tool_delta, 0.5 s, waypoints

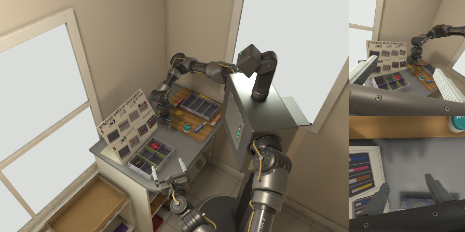R -67 1292 1208, -3 99 15, 92 9 -38, 70. L -28 955 665, -29 7 95, 95 -8 29, 110. Base. Camera 1381, 0 70 71, 100 0 0

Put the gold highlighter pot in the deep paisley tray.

R621514519492494566500 L500500499
